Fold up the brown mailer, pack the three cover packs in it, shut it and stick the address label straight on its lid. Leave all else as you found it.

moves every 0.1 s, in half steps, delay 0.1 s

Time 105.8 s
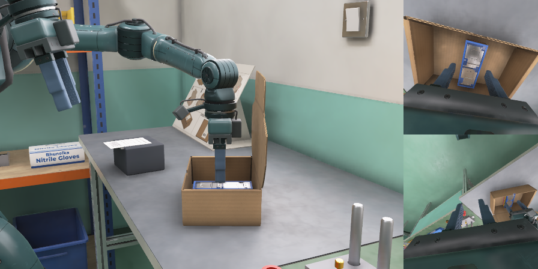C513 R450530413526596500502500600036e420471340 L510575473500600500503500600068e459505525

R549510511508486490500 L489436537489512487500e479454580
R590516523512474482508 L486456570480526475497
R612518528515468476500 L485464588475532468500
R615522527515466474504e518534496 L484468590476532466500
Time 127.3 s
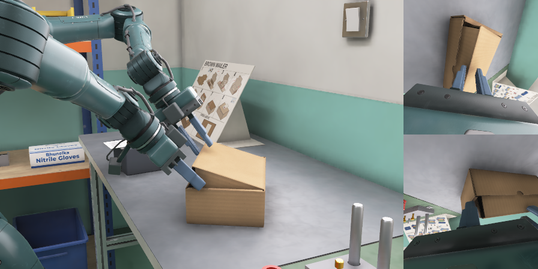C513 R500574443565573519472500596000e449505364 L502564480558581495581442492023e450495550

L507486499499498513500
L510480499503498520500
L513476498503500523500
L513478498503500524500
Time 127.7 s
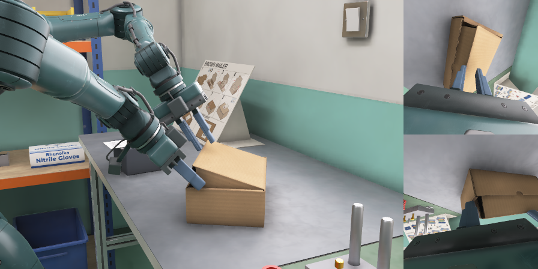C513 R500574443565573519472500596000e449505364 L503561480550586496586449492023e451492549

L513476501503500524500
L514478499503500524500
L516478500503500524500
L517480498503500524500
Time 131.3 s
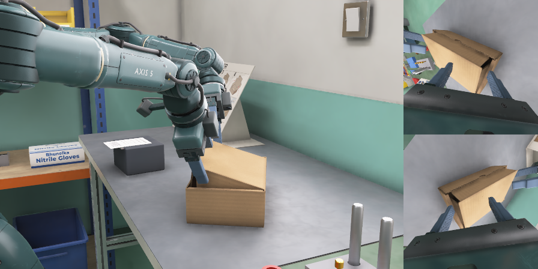C513 R502566452521583551512446583080e448506363 L508565495506583445512554583080e442506563

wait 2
R497500501
R496498500
R496498500
hold
R500500500
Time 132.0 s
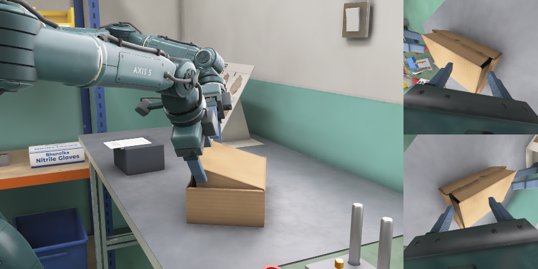C513 R501566452521583551512446583080e448505363 L508565495506583445512554583080e442506563

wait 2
R500500504 L498500495
R501500510 L499500490
R501500514 L498500487
R502500513 L498500487
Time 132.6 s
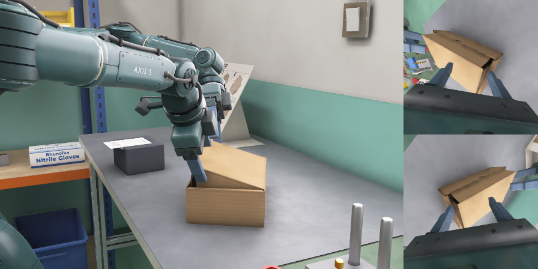C513 R501566453521583551512446583080e448505363 L508565494506583445512554583080e442506562

R501500510 L499500490
hold
hold
hold
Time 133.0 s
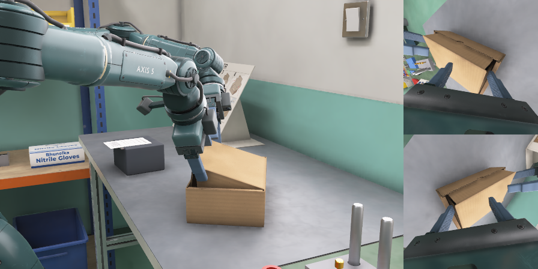C513 R501566455521584551512446583080e449505365 L508565493506584445512554584080e443505562

R503490504503498504500e503494506 L501490494498502503500
R504482505502494508500e503490506 L504482493500506509500
R505478503504492509500 L504478493500508512500
R505480503504492509500 L505480496499506511500
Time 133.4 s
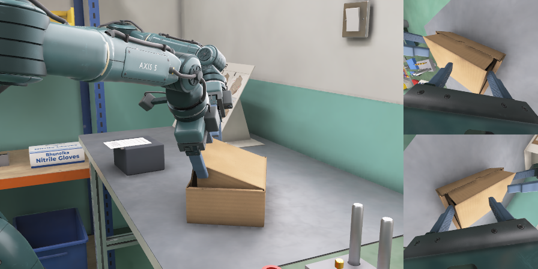C513 R502564455518584551513446583080e450504366 L508563492503584446512554583080e444505560

R507474504502494508500 L506474494500506509500
R507476504501494510500 L506478494500508509500
R509478505503492511500 L508478493499508511500e522488469
R509480505504492509500 L508480493499508511500
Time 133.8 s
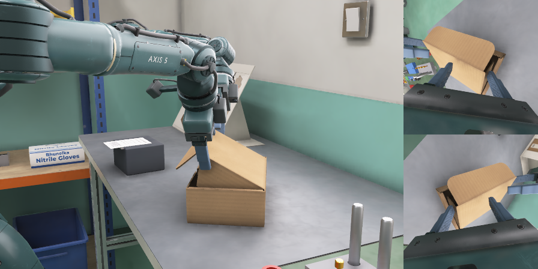C513 R503559454509585552513447584080e451504368 L510558492494584447512554584080e447504556

R509480505504492509500 L509482491499508511500
R509482505504492509500 L509482491499508511500
R511480504504492509500 L509482491499506511500
R511480504504492509500 L509482491500506509500
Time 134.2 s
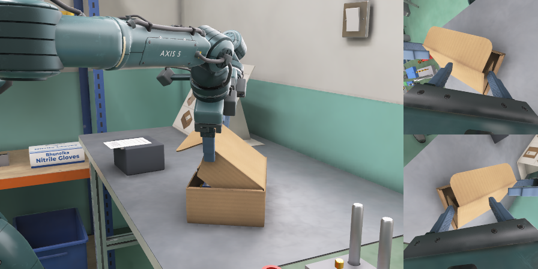C513 R505555454500584554513447584080e452504371 L512554492485584448512554584081e451502549

R511482504504492509500 L512482491500508509500
R510482506504494509500 L510484490499508511500
R506488506504496505500 L505490491
hold
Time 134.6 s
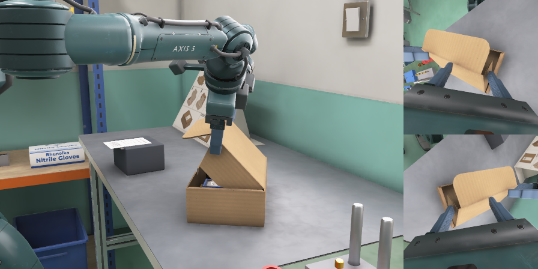C513 R508552454491583554513447584080e454504377 L514551492477583450511553584081e455501540

L499498493
L499498493
hold
R500498504 L498500495
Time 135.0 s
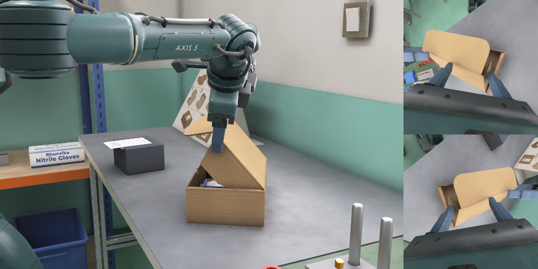C513 R508551454490583555512447584080e454504377 L515550492476583450511553584081e456501538

R498498492 L499500506
R497498477503500499485 L502496517498504499500
R496496454 L505484516499512493500
R496494438502498501476 L507472508503522483500
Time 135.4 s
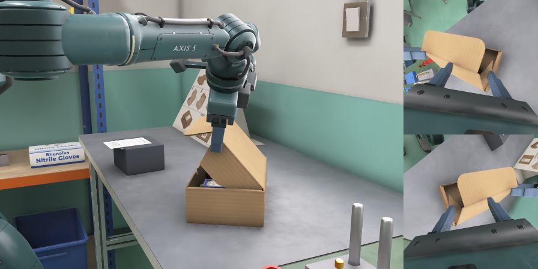C513 R507551451491583555512446583070e453504375 L515549494475583450514554583080e456501539

R492498432507496504500 L504470500504530477500
R486508435515492506479 L503476499505534475500
R477528451518492508500e479530459 L500480496506536476500
R473548471518492508488e479534468 L499482490506538476500
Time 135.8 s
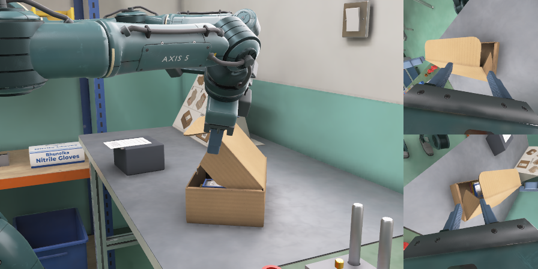C513 R505552437486578561511440579037e449507365 L516544494479588458540547578080e456498539

R473560494518490508500 L496488486506540476500
R478568511518490508500 L493492484508540477500e496480503
R483572523518492508500 L492494482510538478500e497478501
R485570526518494505500 L492494482509540480500e500482496
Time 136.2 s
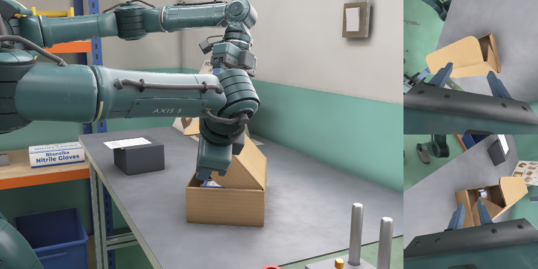C513 R499565436477568570510430571030e446516362 L515541491484594468569533565080e455494539

R492550523510496503500 L492498482508540482500
R498530515 L492498482510540483500
R500520512500500500500 L490500481511540483500
R501518510 L491502479510542485500
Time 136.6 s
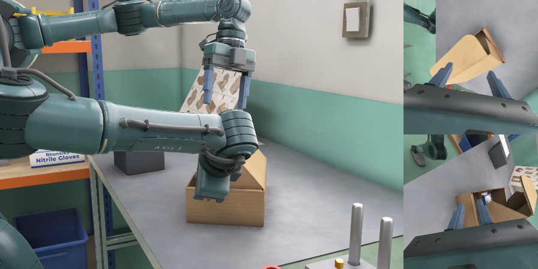C513 R498574441474563574510426566030e447524366 L513541488490597479589519543080e455491538

R502510505 L492506482510542485500
L493506484512542486500
L493508484513542489500
L494512483512542491500e503488483
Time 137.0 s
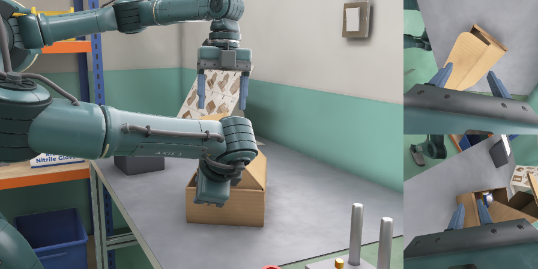C513 R498576442474562574510426566030e447525368 L511542484495599490599506514080e455489536

L493520484512540491500e503492486
L493520487511534492500
L496514491507520495500
hold
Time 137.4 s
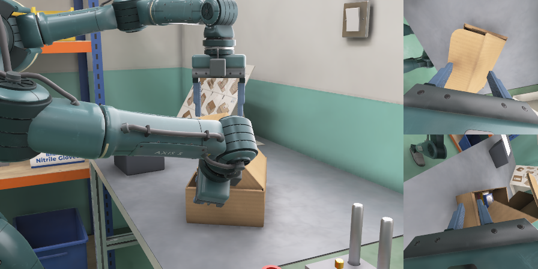C513 R498576442474563574510426566030e447525368 L510546481500600499599500487080e456488533

L500500500
L500500500500500500500
R501500498500502500495 L502498505
R502498492497506496500 L506490535497502498500
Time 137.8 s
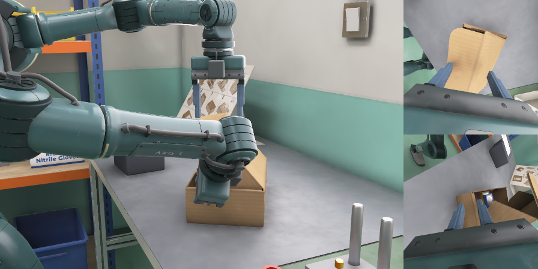C513 R498576442474562574510426566028e447525368 L510546481500600500599500486080e456488533

R502496485497510494496 L511480566491502495493
R503498483497512494500 L512482578483504489500
R503502481495512493495 L513492576476508482481
R506508485496512491500 L511502575473508478500e451518596
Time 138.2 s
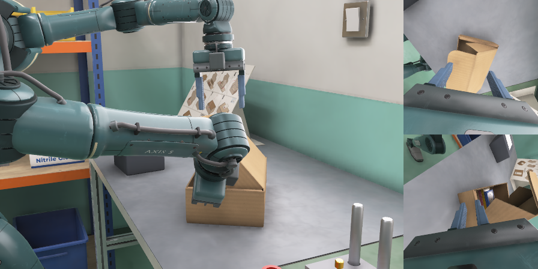C513 R499576439482565574512427567017e445524363 L512543494506599491598492483080e453489544

R508512490498512492500 L511512575475508479468e447524587
R507518495497514494500 L512522569475508479500e446534577
R508518498495514493500 L512534561476508477470e446542568
R507518499495512493500 L508550543474508476500e451542555
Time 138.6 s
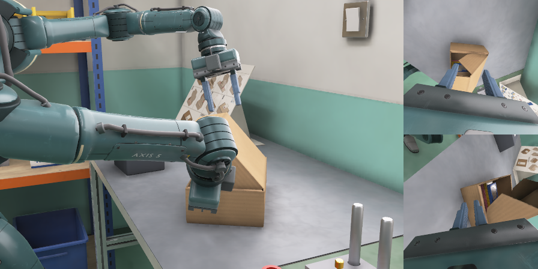C513 R500579437493568573514428568016e442524358 L514546509520594471594474481051e442494563

R506516501498512492500 L505564524474508476476
R505518503498514492500 L503574506476506477500
R503514506497512494500 L504572497476506477487
R501510507497508496500 L500574491474508476500
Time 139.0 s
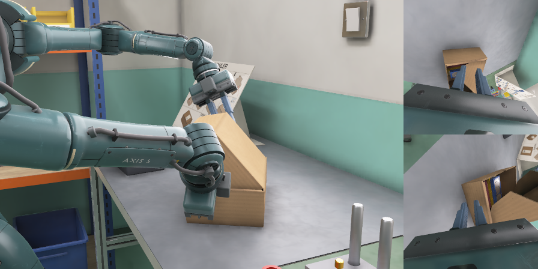C513 R501583437504570571516429569016e440525356 L516560513533582453587455482019e433504572

L501574489477506476500
L499578481483504481500
L497574473489502487500e499540490
R502500501 L497546477e503522490
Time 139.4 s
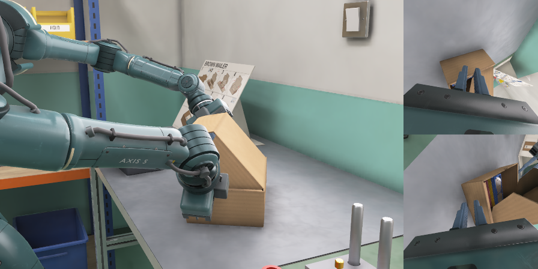C513 R501583438507571570517430569016e440525355 L516576509542568440579440486016e429517574

R500500504 L498516487
R499500506 L498502495
R502500505 L498500495
R502500505 L498498495
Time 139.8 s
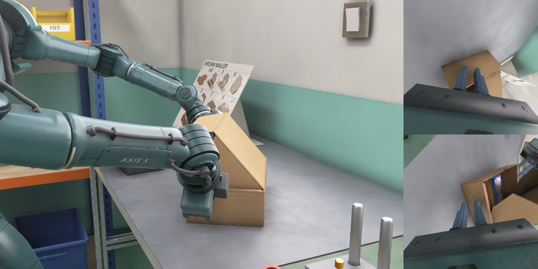C513 R501583439507571570517430569016e440525356 L515580507543567439578438487016e429520573

R502500505 L498500495
hold
hold
L500500500
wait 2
R499500502
R501500503 L501500498
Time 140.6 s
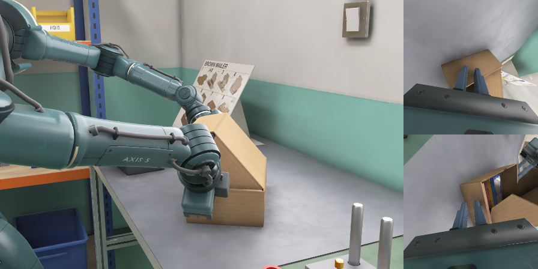C513 R502583440507571570517430569016e440525357 L515580506543567439578438487016e429520573

R501500503 L499500497
R501500503 L499500497
R500500504 L499500497
hold
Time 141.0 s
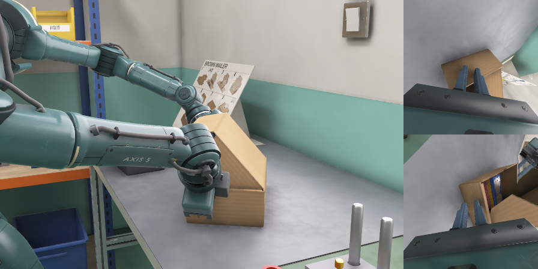C513 R502583440507571570517430569016e441525357 L515580506543567440578438487016e429520573

R500500504 L500500496
R502500505
R501500507 L498500495
R500500500 L500500500
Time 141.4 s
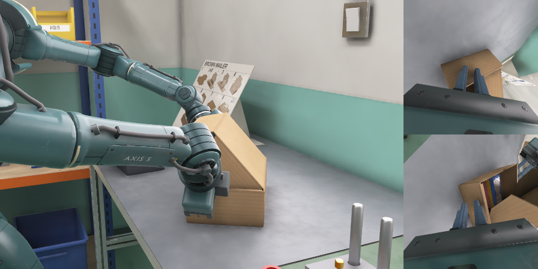C513 R502583441507571570517430569015e441525357 L515580505543567440578438487016e430520573

hold
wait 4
R501500503 L499500497
R503500504
R503500504501498498500 L497500496
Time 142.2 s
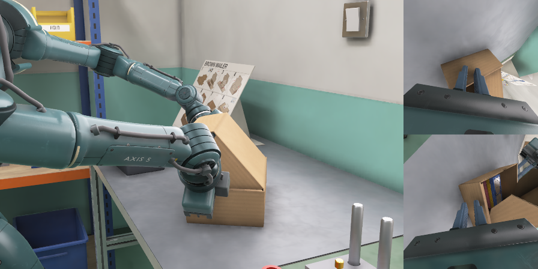C513 R502583440507571570517430569015e441525357 L515580505543567440578438487016e430520573

R503500504502498501500 L498498495499502502500
R500492504502500508500 L497492496499502511500
R498484503504500518500 L497484496501500519500
R497478505503500523500 L497480496503500523500
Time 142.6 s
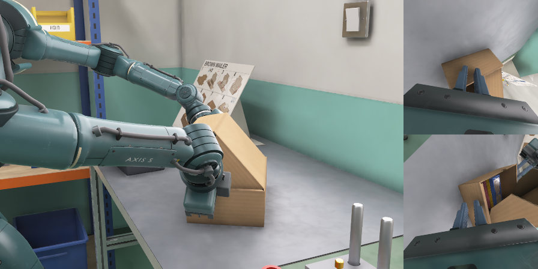C513 R502583441504570571518430569015e441525358 L515580505541568439580441487016e430519572

R495478504505500524500 L496480495503502523500
R494478506505500524500 L496480495503502524500
R494480506505500524500 L496480495503500524500
R495478504505498524500 L496480495503500524500
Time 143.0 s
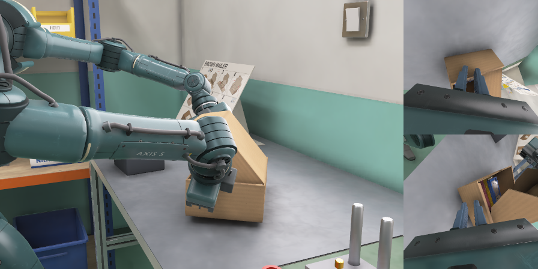C513 R501579441493568573530432567015e443524361 L514576506529576441588455486016e434516570

R494480503505498524500 L496482495503502524500
R493482505505500524500 L497482496503502523500
R495482504504500525500 L497482496503500523500
R495482504503498523500 L497482496503500524500
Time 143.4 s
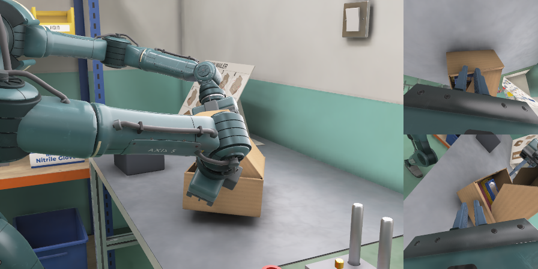C513 R500575441482564575541436565015e445524364 L513572506515581444594471484016e438513566

R495482504503498523500 L497484498503500524500
R494484506505500524500 L497486498503500524500e522486473
R494484503505500524500 L495486497503500524500e523486471
R494486503505500524500 L496488495503500524500e522490469
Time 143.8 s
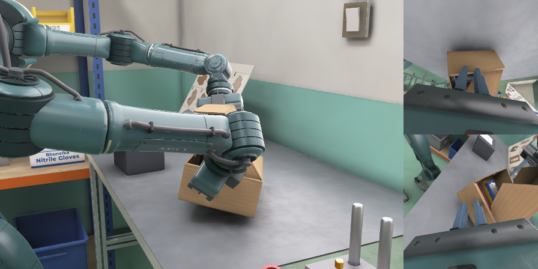C513 R499571441471558576552442563015e448524369 L513569506501584446598489483016e443511561

R495486504505498524500 L497488496503500523500
R494488506505498524500 L497490498503500524500
R495488504503500523500 L497490498502500522500
R496494503503500515500 L497494496501500514500
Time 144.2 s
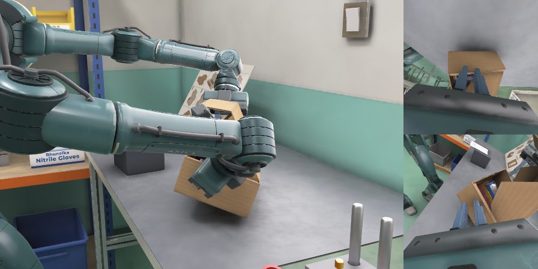C513 R498569441462550578561450562015e450525375 L512567506486585449598506483016e448509554

R498496503
hold
hold
R501504503499500490500 L502504497497498489500
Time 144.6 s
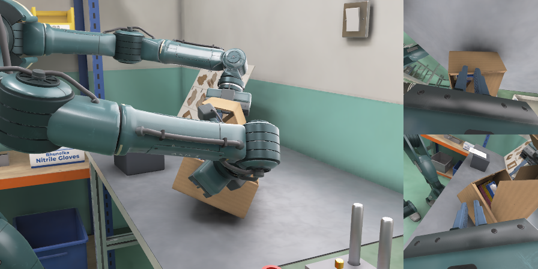C513 R498568441459546578564454561015e450525377 L511566506481584450598512483016e450509551

R503510502497500480500 L505508496496498479500
R505514503497500476500e494492474 L506512497495500476500
R505518503497500476500 L506514497495500476500
R505520503496500475500 L506518497496498475500
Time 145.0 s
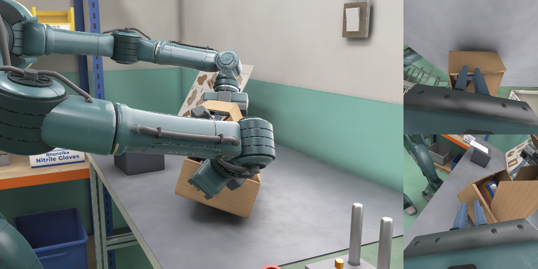C513 R499570441464552577559448562015e449524374 L512568506490585448599501483016e447510556

R505522503496500475500 L505520496496498475500
R506522501497500476500 L505522496496500475500
R506524501497500476500 L505524496495500476500e481508522
R505526503497500476500 L506524497495500476500
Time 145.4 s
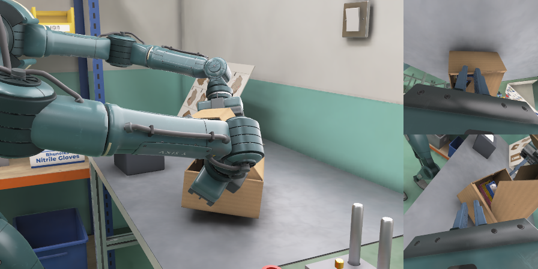C513 R500575441475560576549440564015e447525369 L513572506506584445597483484016e442513562

R505528503497500476500 L506526497496500475500
R505530503497500476500 L505532496496500475500
R507532504497498477494 L504544500497500477492
R505524503497498485500 L504552509498506483500
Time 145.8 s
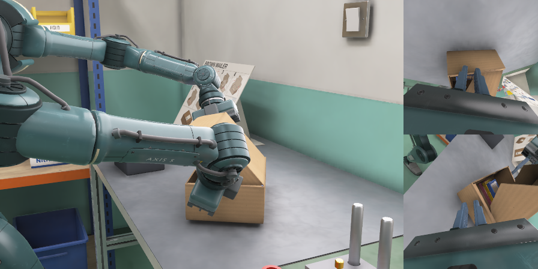C513 R501580440486565574538434565015e445526365 L514574505520579442592465484016e437515567

R502518497498500495490 L499544513501514487489
R496512495 L497516510499518486500
R492510498 L489516508498520487500
R492512502 L487520507498520487500
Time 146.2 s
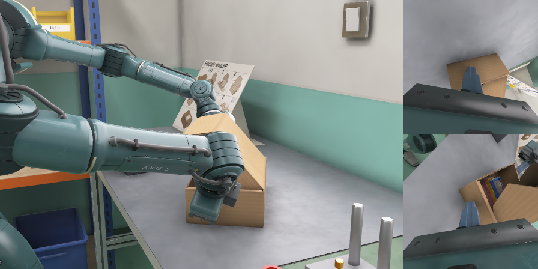C513 R501584440490567574533433566000e444528364 L514582506524575438586454477000e435520568

R493514505 L488520505498518487500
R494510506 L491512500498510492500
R498504508 L496504495
R501500507 L499500493
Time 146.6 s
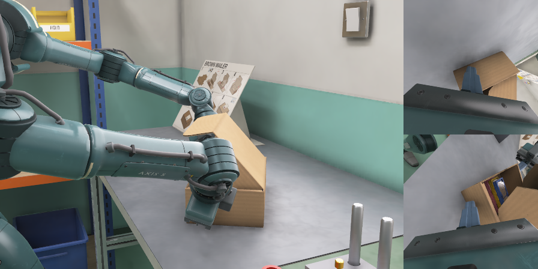C513 R500587441490567574533433566000e443529364 L512586507522572434578447468000e433524568

R502500508 L499500493
R502500508 L499500493
R501500510 L498500495
hold
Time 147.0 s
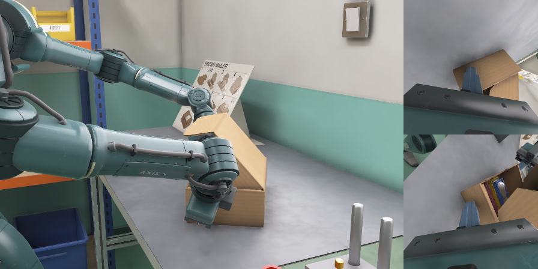C513 R500587442490567573533433566000e444529364 L511586506522572434578447468000e433524568

L498500495
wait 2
L499500493
R500498509 L499498493499502502500
R500490509503500504500 L498492492500502504500
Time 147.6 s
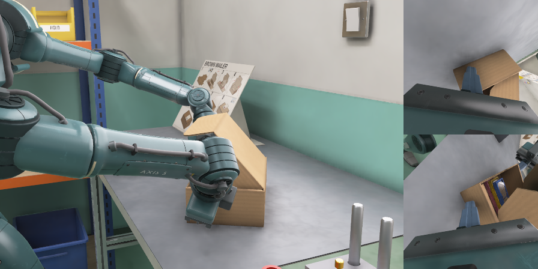C513 R500587442490567573533433566000e444529365 L511586506522572434579447468000e433524568

R499480511504500509500 L498484492500502509500
R497474510504500514500 L495478493500502512500
R495472509504498514500e510482508 L496476491500502512500
R496472507504498514500e511484509 L496476491500502512500e513480493
